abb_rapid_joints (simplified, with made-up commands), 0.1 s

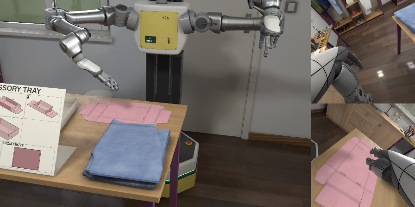R joints 74 65 -71 103 115 -60 -45, 621 -206 115, 0 -5 -100, 0 100 -5, 39, tips 30 104 101, 29 155 104, 5 165 111, -19 156 106. L joints 3 90 27 117 88 -92 43, 484 541 316, -11 -13 -98, -96 -24 14, 47, tips 12 -8 133, 16 -95 135, 7 -47 80, -11 -43 71. Torso joints 657. Base. Camera 2023 365 716, -89 -18 -41, -20 98 1
T_ROB_R: MoveAbsJ [74.0,65.4,-70.6,102.5,114.8,-59.7,-44.8], v10, fine, tool0;
T_ROB_R: g_MoveTo 39.4;
T_ROB_R: Set_thumb [30.4,104.4,101.1];
T_ROB_R: Set_index [28.9,154.5,104.4];
T_ROB_R: Set_middle [4.8,165.4,110.5];
T_ROB_R: Set_ring [-19.3,156.5,105.5];
T_ROB_L: MoveAbsJ [3.1,89.9,27.2,116.7,87.8,-92.0,42.8], v10, fine, tool0;
T_ROB_L: g_MoveTo 47.3;
T_ROB_L: Set_thumb [11.7,-7.7,132.6];
T_ROB_L: Set_index [16.4,-95.2,135.0];
T_ROB_L: Set_middle [6.6,-47.1,80.2];
T_ROB_L: Set_ring [-10.9,-43.5,71.3];
Set_torso [657.3];
Set_base [0.0,0.0,0.0];

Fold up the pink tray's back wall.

T_ROB_R: MoveAbsJ [73.4,65.1,-70.8,102.4,114.4,-59.2,-45.0], v50, fine, tool0;
T_ROB_R: g_MoveTo 39.3;
T_ROB_R: Set_thumb [30.2,104.4,101.1];
T_ROB_R: Set_index [28.8,155.3,104.0];
T_ROB_R: Set_middle [4.8,165.5,110.4];
T_ROB_R: Set_ring [-19.5,156.1,105.7];
T_ROB_L: MoveAbsJ [11.8,94.6,8.9,117.4,87.6,-84.9,51.7], v800, fine, tool0;
T_ROB_L: g_MoveTo 34.8;
T_ROB_L: Set_thumb [14.2,-16.2,124.9];
T_ROB_L: Set_index [16.4,-85.6,126.2];
T_ROB_L: Set_middle [6.9,-47.2,81.0];
T_ROB_L: Set_ring [-10.9,-43.5,71.2];
Set_base [0.0,0.2,0.0];
